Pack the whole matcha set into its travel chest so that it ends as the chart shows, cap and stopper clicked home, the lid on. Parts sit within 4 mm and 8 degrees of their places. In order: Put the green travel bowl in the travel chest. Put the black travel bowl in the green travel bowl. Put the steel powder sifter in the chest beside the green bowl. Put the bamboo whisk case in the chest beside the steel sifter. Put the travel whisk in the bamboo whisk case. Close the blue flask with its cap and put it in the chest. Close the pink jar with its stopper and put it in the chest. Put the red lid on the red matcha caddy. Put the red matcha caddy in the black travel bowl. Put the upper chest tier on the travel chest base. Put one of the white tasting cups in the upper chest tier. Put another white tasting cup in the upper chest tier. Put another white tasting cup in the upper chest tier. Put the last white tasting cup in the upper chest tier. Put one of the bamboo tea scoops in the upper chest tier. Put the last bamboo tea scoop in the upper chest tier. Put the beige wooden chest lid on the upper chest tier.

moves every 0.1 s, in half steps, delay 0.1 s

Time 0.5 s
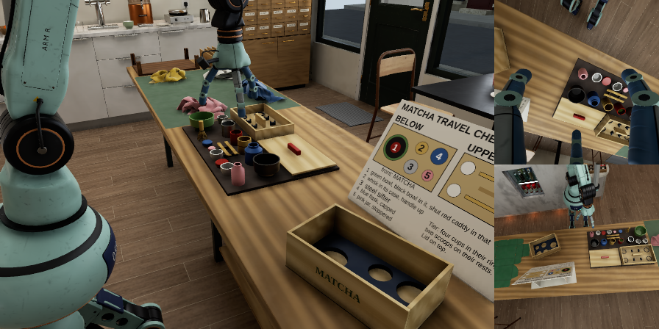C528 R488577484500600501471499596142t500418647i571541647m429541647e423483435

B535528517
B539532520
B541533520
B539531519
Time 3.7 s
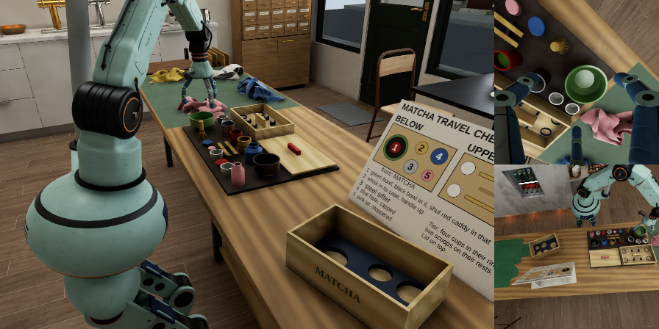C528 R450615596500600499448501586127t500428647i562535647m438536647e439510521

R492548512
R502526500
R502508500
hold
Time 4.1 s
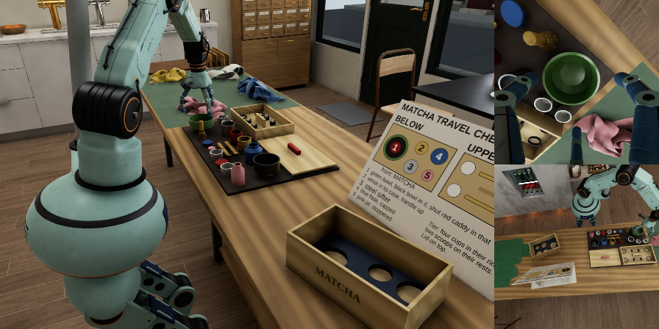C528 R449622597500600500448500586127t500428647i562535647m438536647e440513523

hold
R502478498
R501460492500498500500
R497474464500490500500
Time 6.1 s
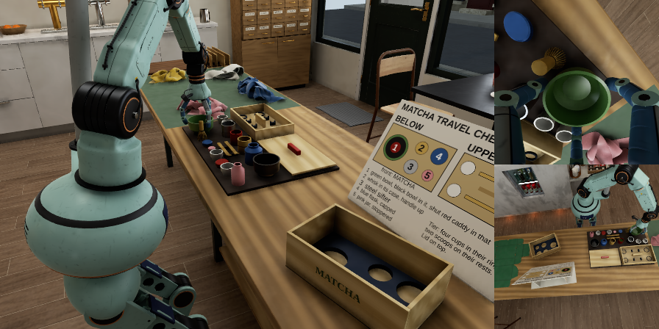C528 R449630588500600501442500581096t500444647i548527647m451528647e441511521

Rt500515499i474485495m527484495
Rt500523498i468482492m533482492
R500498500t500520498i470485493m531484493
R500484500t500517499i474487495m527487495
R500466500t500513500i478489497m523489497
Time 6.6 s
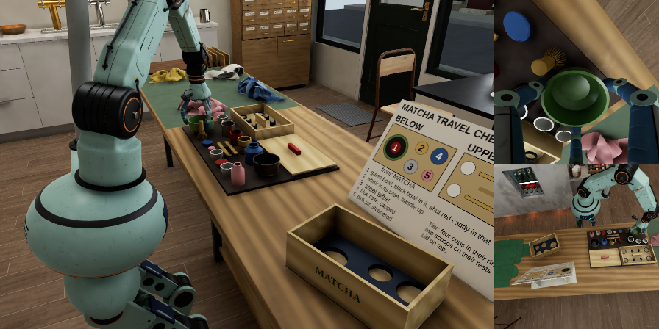C528 R449629588500600501442500581091t500444647i546525646m454526646e441511521

R500452500t500510500i481491498m520490498
R500446500t500509500i483492498m518491498
R500454500t500508500i484493498m517492498
R500466500
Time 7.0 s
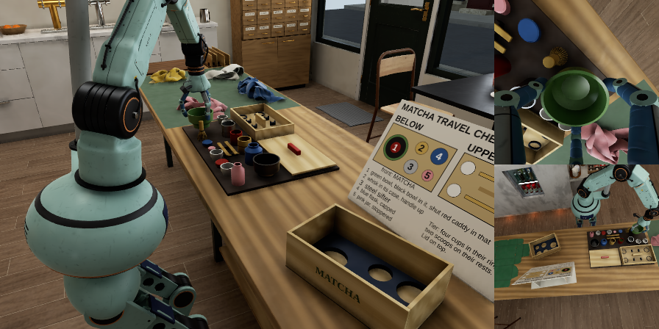C528 R449620588500600501442499581092t500443647i546525647m454526647e440506517

R500480500t500509500
hold
hold
hold
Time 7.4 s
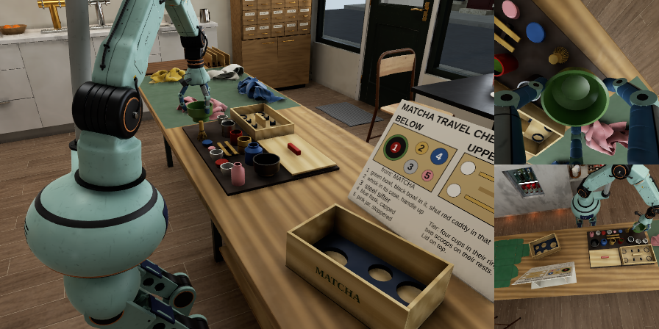C528 R449616588500600501442499581092t500443647i546525647m454526647e439505516

hold
R500476500
R503452495
R515440469
R530444440
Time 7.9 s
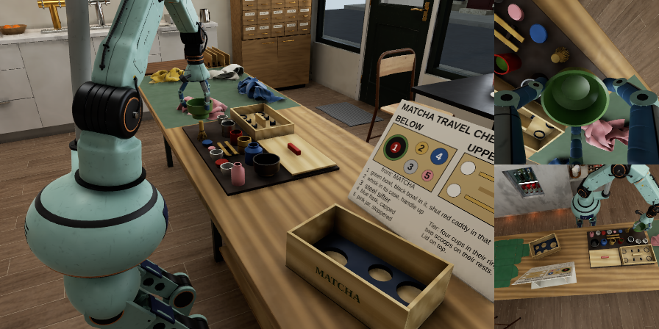C528 R450610587500600501442499581092t500443647i546525647m454526647e439501511

R543460413500498502500
R552478395
R555490388498498500500
R554494386
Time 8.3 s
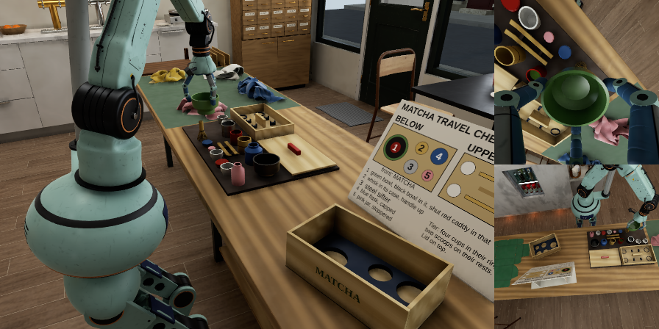C528 R460602567499600502441498581092t500443647i546525647m454526647e442491494

R554496386498498498500
R554496386
R554498386
R555498388498498500500
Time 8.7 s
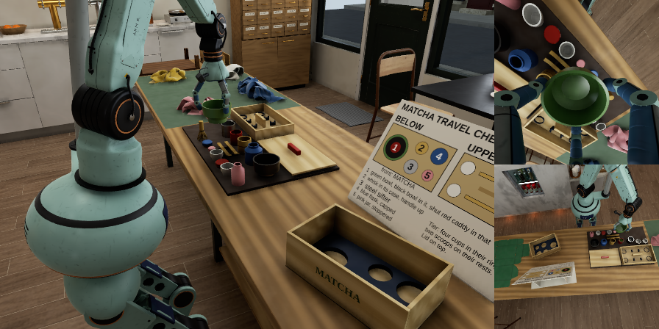C528 R472602542500600502440499580092t500443647i546525647m454526647e441485478

R556496386
R557496388
R555498388498498498500
R555498388
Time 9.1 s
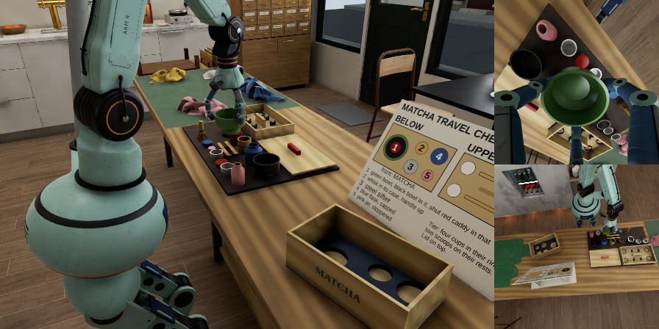C528 R485601518499600502439498579092t500443647i546525647m454526647e439482468

R554498386
R556496386
R557496388498498498500
R557498388
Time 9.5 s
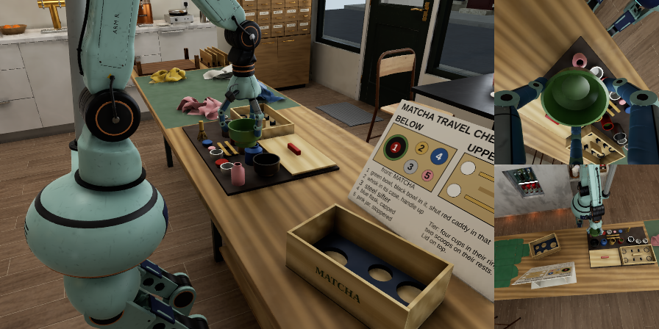C528 R497601493500600502439498579092t500443647i546525647m454526647e438481463

R557498388
R558498386496498499500
R556498386
R556498386
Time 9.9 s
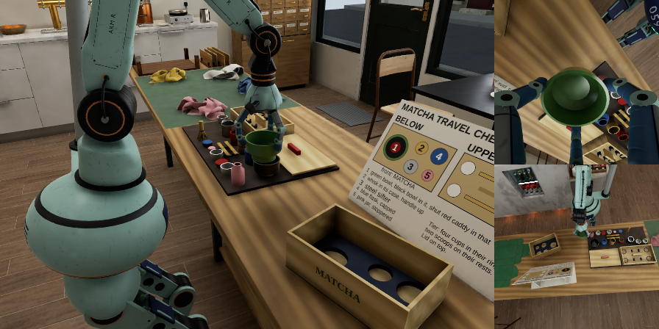C528 R509600468500600501437499578092t500443647i546525647m454526647e444482460

R556498386
R558496386498498498500
R558498386
R558498386
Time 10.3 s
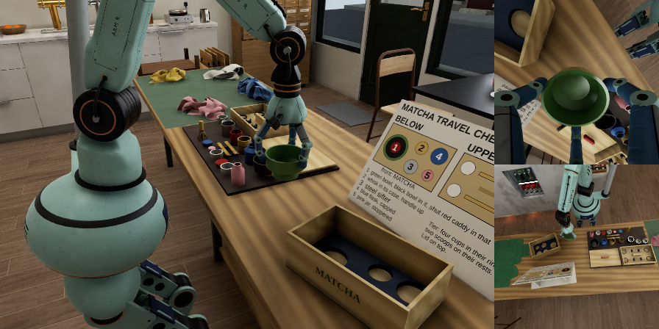C528 R522600443500600501437499577092t500443647i546525647m454526647e454486455

R558500386
R556504386498498500500
R552510395
R546516408
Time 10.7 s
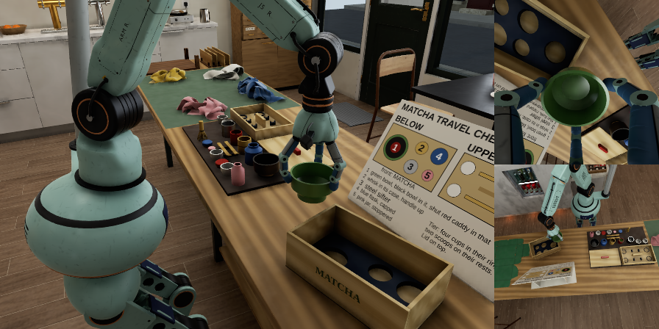C528 R534600419500600501436499577092t500443647i546525647m454526647e467493445

R534524433i483494498
R521528460
R511518484
R503506495
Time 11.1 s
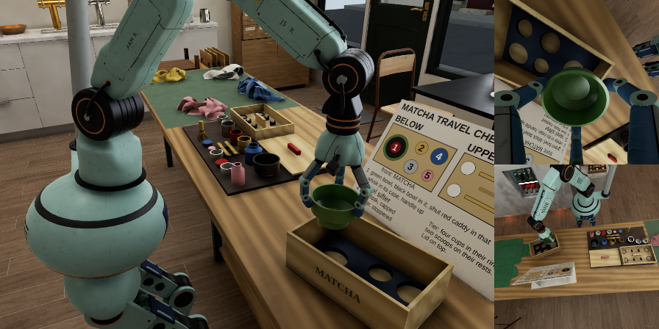C528 R540606406500600501436499577092t500443647i546525647m454526647e473498439

R500500500500498498500
hold
hold
R502522498
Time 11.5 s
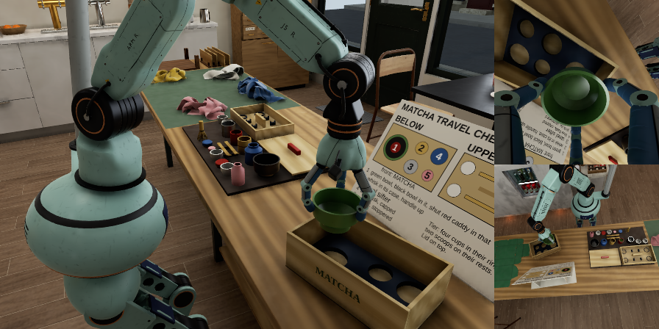C528 R541606406501600501435500576092t500443647i546525647m453526647e473498439

R503548495500500498500
R501566496
R500572498
R500564500
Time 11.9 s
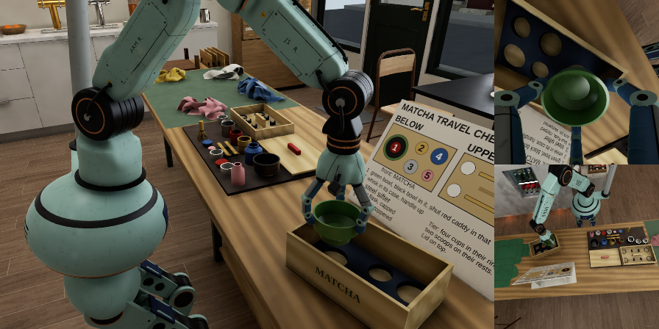C528 R541617405501600501435500576092t500443647i546525647m453526647e479504436

R500550502
R498526502
R498506500
hold
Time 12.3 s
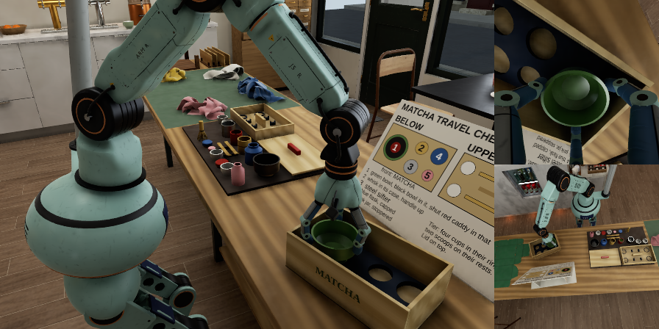C528 R541626406501600500435501576092t500443647i546525647m453526647e481506435

hold
R500508500
R500518500
R500520500
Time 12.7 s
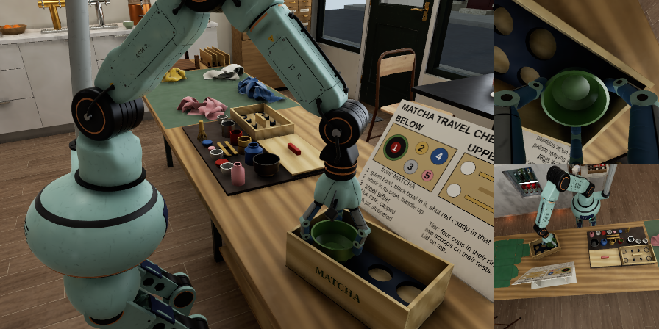C528 R541628406501600500435501576092t500443647i546525647m453526647e482507435

R500516502
R500510502
hold
hold
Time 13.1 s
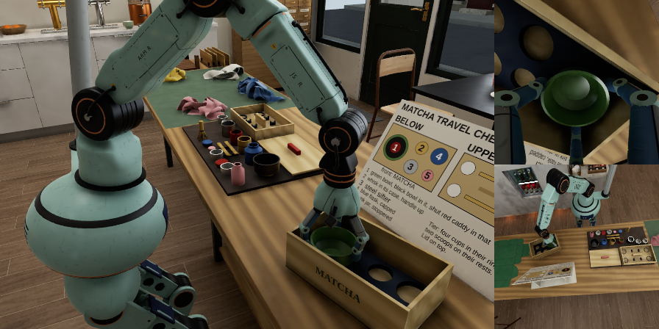C528 R541631406501600500435501576093t500443647i546526647m453526647e483509434

Rt500507500i487494499m513494499
Rt500502500i496498500m505498500
Rt500499500i501501500m499501500
Rt500497500i503502500m497501500
Rt500495500i504502500m496502500
Rt500493500i508505500m494504500
Rt500497500i506504500
Ri503503500m497503500
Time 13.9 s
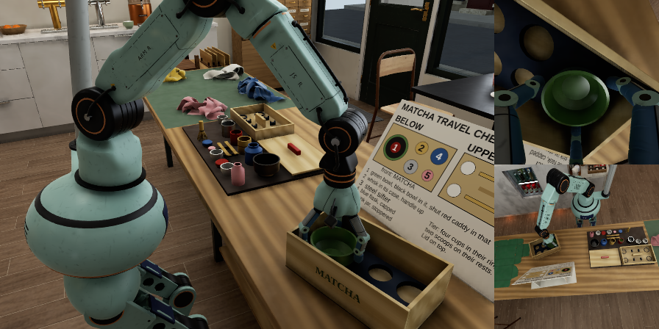C528 R541631406502600500435501576108t500436647i554530647m447530647e483509434

Rt500502500
hold
R500498500
R500480500
R500460500
R500452500
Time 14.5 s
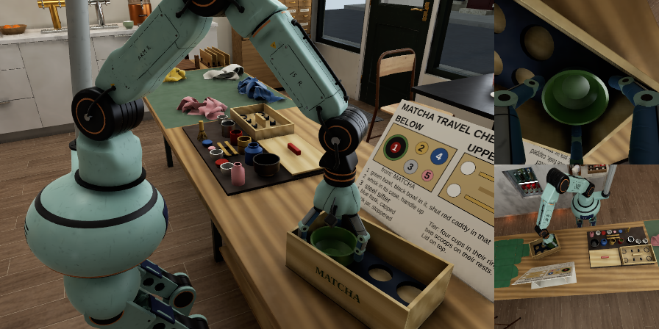C528 R541628406502600500435501576108t500438647i554531647m446531647e481506435

R500458500
R500476500
hold
hold
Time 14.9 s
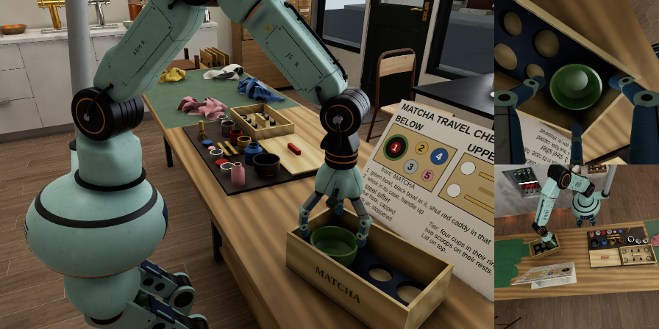C528 R541620406502600500435501576108t500438647i554531647m446531647e479504436

hold
R498478500t500498500i501501500m499501500
R498458509
R488456543
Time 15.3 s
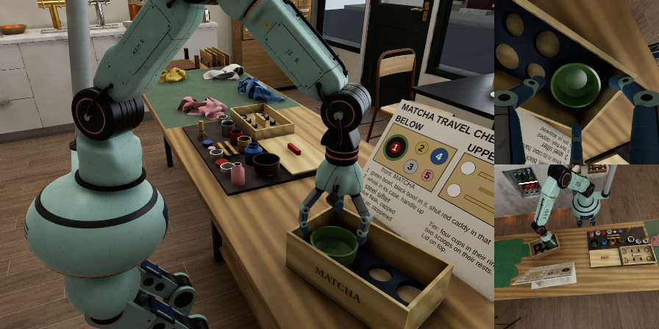C528 R541616406502600500435501576110t500437647i554532647m445532647e477502437

R474468580i501500500
R468480602
R466492614500500502500
R465500616
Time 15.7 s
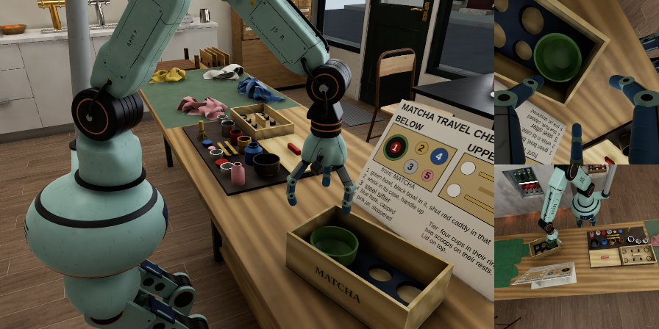C528 R534611427502600500435501576111t500436647i555532647m445532647e469494448

R464504614
R464506614
R466506614
R466506614
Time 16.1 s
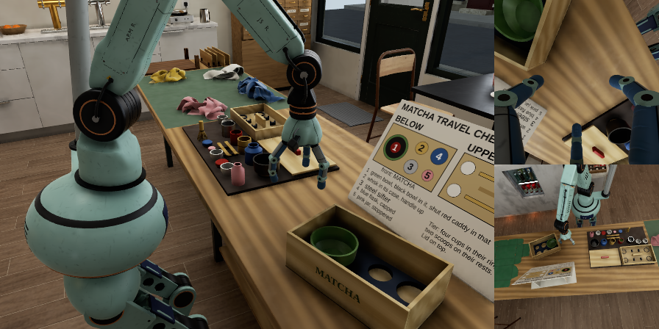C528 R526612453501600500435501576111t500436647i555532647m445532647e462490458

R465506616
R465506616
R465508616502500502500
R466510616
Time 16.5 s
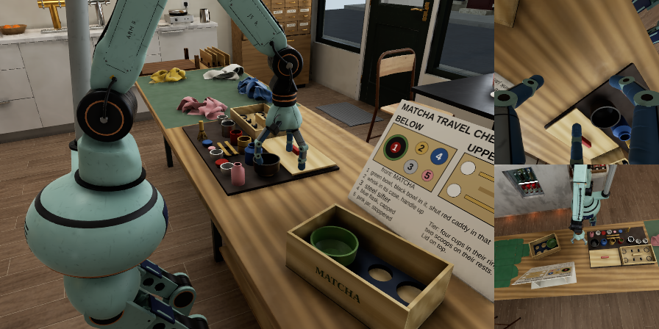C528 R518614478501600500435501576111t500436647i555532647m445532647e458488466

R466514614
R468524602
R473532586
R486538555
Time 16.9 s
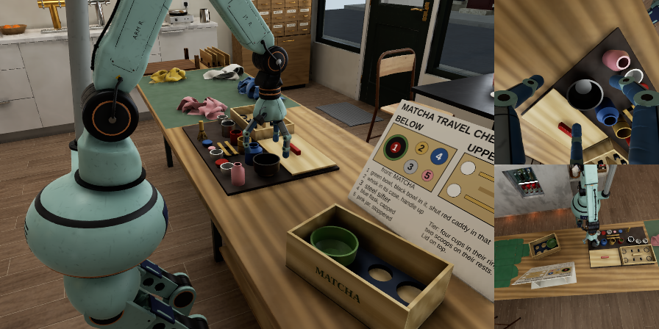C528 R510618501501600500435501576111t500436647i555532647m445532647e459490474

R496538523
R499524506
hold
hold
